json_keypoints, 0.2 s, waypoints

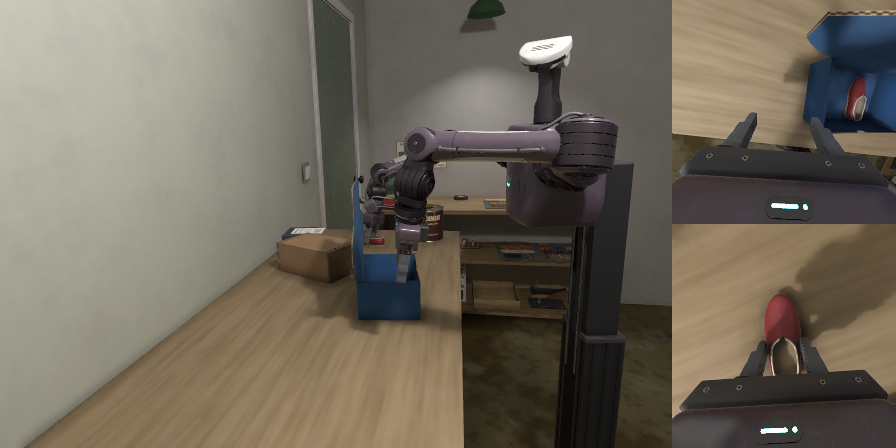R 561 -499 21, 17 -9 -98, -46 -89 0, 47. L 486 322 181, 15 -18 -97, -5 -98 17, 76. Base. Camera 545 1281 519, 8 -97 -23, -100 -7 -5
{"right": {"points": [539.9, -488.5, 138.6, 575.9, -469.6, 20.9, 545.1, -528.6, 20.9]}, "left": {"points": [467.8, 343.1, 297.3, 483.3, 274.4, 188.8, 487.7, 369.4, 172.2]}, "base": [0.0, 0.0, 0.000]}

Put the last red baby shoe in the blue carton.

{"right": {"points": [539.5, -488.3, 138.6, 574.7, -471.8, 21.0, 546.3, -526.2, 20.9]}, "left": {"points": [468.1, 343.4, 297.2, 483.6, 274.6, 188.8, 488.0, 369.5, 172.1]}}
